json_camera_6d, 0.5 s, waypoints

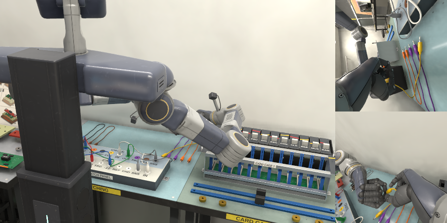R 74 57 1562, -86 49 17, -3 -37 93, 12, tips 15 28 124, 15 66 125, 6 44 75, -10 41 66, -22 39 60. L 58 80 1570, 74 47 49, -33 -38 86, 0, tips 18 -38 106, 23 -50 108, 7 -45 63, -10 -43 56, -22 -42 51. Base. Camera 787, 1 -92 -39
{"right": {"position": [0.074, 0.057, 1.562], "rotation": [-0.517, -0.789, -0.332, -0.027, -0.373, 0.928], "gripper": 0.012, "thumb": [0.015, 0.028, 0.124], "index": [0.015, 0.066, 0.125], "middle": [0.006, 0.044, 0.075], "ring": [-0.010, 0.041, 0.066], "little": [-0.022, 0.039, 0.060]}, "left": {"position": [0.058, 0.080, 1.570], "rotation": [-0.590, 0.799, 0.121, -0.333, -0.376, 0.864], "gripper": 0.000, "thumb": [0.018, -0.038, 0.106], "index": [0.023, -0.050, 0.108], "middle": [0.007, -0.045, 0.063], "ring": [-0.010, -0.043, 0.056], "little": [-0.022, -0.042, 0.051]}, "base": [0.000, 0.000, 0.000]}

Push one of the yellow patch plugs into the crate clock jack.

{"right": {"position": [0.075, 0.058, 1.563], "rotation": [-0.516, -0.789, -0.332, -0.026, -0.373, 0.928], "gripper": 0.011, "thumb": [0.014, 0.028, 0.124], "index": [0.015, 0.066, 0.125], "middle": [0.007, 0.044, 0.075], "ring": [-0.010, 0.041, 0.066], "little": [-0.021, 0.039, 0.059]}, "left": {"position": [0.058, 0.079, 1.570], "rotation": [-0.590, 0.799, 0.120, -0.334, -0.376, 0.865], "gripper": 0.000, "thumb": [0.021, -0.046, 0.101], "index": [0.020, -0.043, 0.102], "middle": [0.007, -0.045, 0.063], "ring": [-0.010, -0.043, 0.056], "little": [-0.022, -0.042, 0.051]}, "base": [0.000, 0.000, 0.000]}
